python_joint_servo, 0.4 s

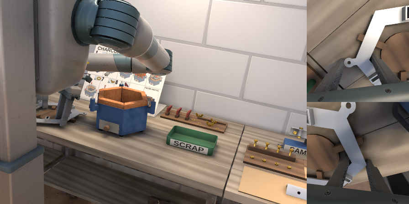R joints 68 3 -103 109 -106 74 138, 331 129 20, -21 13 -97, -51 -86 0, 45. L joints 87 58 -124 123 -114 61 42, 444 323 21, 0 0 -100, -51 -86 0, 71. Torso joints 752. Base. Camera -647 -620 589, 88 31 -35, 37 -92 11
right.servo_j([1.187, 0.051, -1.800, 1.898, -1.856, 1.284, 2.413])
right.gripper.move(0.045)
left.servo_j([1.517, 1.006, -2.159, 2.147, -1.984, 1.068, 0.726])
left.gripper.move(0.071)
torso.move(0.752)
base.move(0.000, 0.000, 0.000)

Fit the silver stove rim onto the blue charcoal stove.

right.servo_j([1.245, 0.058, -1.745, 1.965, -1.794, 1.330, 2.458])
right.gripper.move(0.035)
left.servo_j([1.596, 1.032, -2.126, 2.205, -1.903, 1.137, 0.707])
left.gripper.move(0.061)
